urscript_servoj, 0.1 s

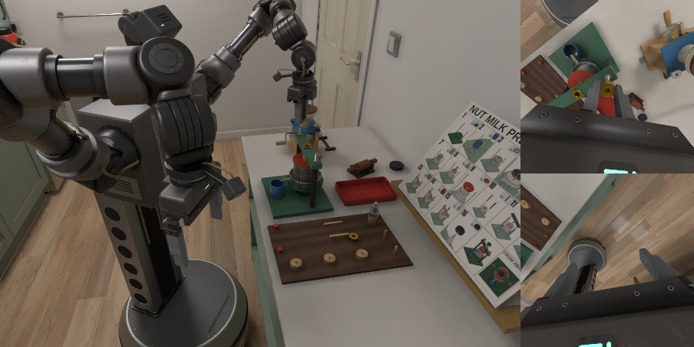R joints -17 142 34 109 -76 48 139, 423 -387 344, 0 0 -100, 0 -100 0, 110. L joints 145 40 -123 126 -71 36 156, 413 289 257, 0 0 -100, 23 97 0, 25. Torso joints 644. Base. Camera 686 -755 768, -31 77 -56, 93 36 -2
servoj([-0.2946, 2.4827, 0.5946, 1.8972, -1.3293, 0.8398, 2.4266]) # right
rq_move(0) # right
servoj([2.5277, 0.7022, -2.1434, 2.1918, -1.2464, 0.6237, 2.7269]) # left
rq_move(197) # left
set_torso([0.644])
set_base([0.000, 0.000, 0.0000])

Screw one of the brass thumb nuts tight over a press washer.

servoj([2.5153, 0.7069, -2.1453, 2.1999, -1.2415, 0.6075, 2.7327]) # left
rq_move(254) # left
set_base([0.000, 0.000, 0.0003])
